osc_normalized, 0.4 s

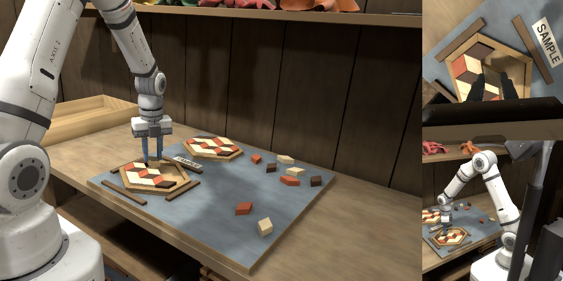R 508 131 76, 0 0 -100, 86 -52 0, 29. Base. Camera -115 -536 495, 75 55 -37, 60 -80 4

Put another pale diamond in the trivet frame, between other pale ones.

[-0.001, 0.005, -0.003, -0.003, 0.000, 0.019, 0.99, 0.000, 0.000, 0.000]
